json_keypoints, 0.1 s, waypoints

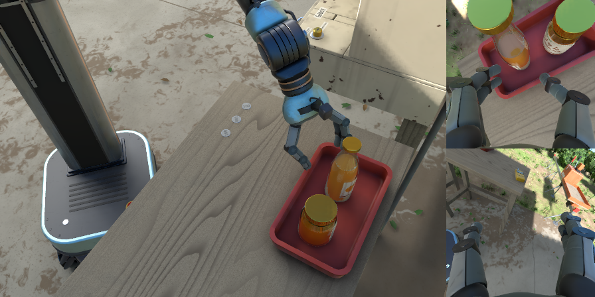R 409 -262 165, 62 65 -45, 78 -47 40, 126, tips 0 -75 146, 12 74 147, -12 74 147. L 492 615 98, 44 26 -86, 25 -95 -16, 64, tips 0 41 145, 12 -40 146, -12 -40 147. Camera 924 355 757, -60 9 -80, 23 97 -7
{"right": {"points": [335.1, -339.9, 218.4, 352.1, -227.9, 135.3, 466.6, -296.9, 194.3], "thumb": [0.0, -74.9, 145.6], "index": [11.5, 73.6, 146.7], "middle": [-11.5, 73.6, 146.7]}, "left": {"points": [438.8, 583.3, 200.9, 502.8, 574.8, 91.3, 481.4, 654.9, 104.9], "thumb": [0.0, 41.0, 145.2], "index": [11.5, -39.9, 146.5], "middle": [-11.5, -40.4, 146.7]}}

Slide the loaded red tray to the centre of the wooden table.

{"right": {"points": [335.1, -340.0, 218.0, 352.2, -228.0, 135.0, 466.6, -297.0, 194.1]}, "left": {"points": [430.4, 578.7, 201.4, 488.5, 570.4, 90.4, 481.4, 642.1, 105.8], "thumb": [0.0, 35.3, 145.2], "index": [11.5, -34.2, 146.0], "middle": [-11.5, -34.3, 146.2]}}
